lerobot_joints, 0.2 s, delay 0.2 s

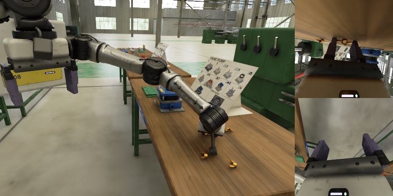R joints 105 26 -88 94 -76 98 -110, 519 -77 1131, 0 0 -100, 0 -100 0, 94. L joints 77 32 -103 41 61 -97 -51, 617 504 844, -31 64 -71, -90 -43 0, 39. Torso joints 304. Camera 911 -175 1256, -66 66 -36, 70 72 2
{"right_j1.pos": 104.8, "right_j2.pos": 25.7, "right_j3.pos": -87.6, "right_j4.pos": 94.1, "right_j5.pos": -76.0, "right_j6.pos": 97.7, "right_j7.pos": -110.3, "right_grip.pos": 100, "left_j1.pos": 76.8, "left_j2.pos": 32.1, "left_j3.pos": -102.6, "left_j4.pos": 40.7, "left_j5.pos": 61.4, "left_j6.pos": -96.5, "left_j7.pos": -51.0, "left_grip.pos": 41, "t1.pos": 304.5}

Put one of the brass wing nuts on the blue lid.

{"right_j1.pos": 104.8, "right_j2.pos": 25.6, "right_j3.pos": -87.6, "right_j4.pos": 94.1, "right_j5.pos": -76.0, "right_j6.pos": 97.6, "right_j7.pos": -110.2, "right_grip.pos": 100, "left_j1.pos": 78.7, "left_j2.pos": 35.4, "left_j3.pos": -101.6, "left_j4.pos": 46.2, "left_j5.pos": 61.9, "left_j6.pos": -98.5, "left_j7.pos": -50.3, "left_grip.pos": 30, "t1.pos": 304.6}
